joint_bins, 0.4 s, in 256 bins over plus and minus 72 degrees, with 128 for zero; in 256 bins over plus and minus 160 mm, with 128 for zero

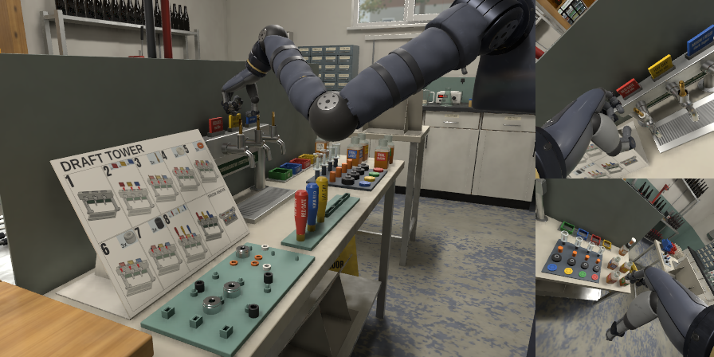R joints 110 94 -88 129 -99 77 -144, 420 -380 1226, 0 0 -100, 100 0 0, 96, tips 15 -12 123, 21 106 124, 4 106 125, -13 107 122, -28 104 102. L joints 36 46 -14 100 33 -91 38, 591 402 1107, 3 -5 -100, -91 -41 -1, 15, tips 17 -26 107, 17 -68 108, 7 -44 74, -10 -40 66, -22 -39 60. Torso joints 823. Base. Camera -282 1059 1233, 73 -63 -26, -65 -76 0

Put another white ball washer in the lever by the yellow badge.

128 128 128 127 128 128 128 255 128 128 128 128 128 128 128 128 128 128 128 128 128 128 128 88 142 154 148 133 135 139 40 128 128 128 128 128 128 128 128 128 128 128 128 128 128 128 128 128 128 128
